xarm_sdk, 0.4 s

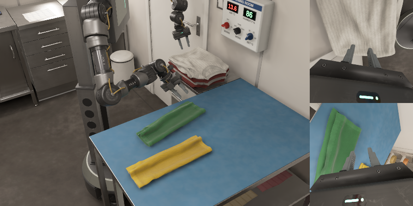R 480 -217 970, 64 2 -77, 77 3 64, 38. L 453 342 980, 26 -1 -97, -91 -34 -24, 38. Base. Camera 587 -1691 1959, -14 80 -58, 99 14 -4
right.set_servo_cartesian([480.5, -216.6, 969.6, 140.1, 0.4, 92.0])
right.set_gripper_position(292)
left.set_servo_cartesian([452.8, 342.4, 979.6, -165.8, -5.5, -70.7])
left.set_gripper_position(295)
base.move(0.0, 0.0, 0.0)

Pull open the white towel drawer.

right.set_servo_cartesian([479.6, -218.8, 969.1, 140.1, 0.4, 92.1])
left.set_servo_cartesian([454.1, 340.1, 980.3, -165.8, -5.4, -70.7])
base.move(-4.3, -0.1, 2.3)
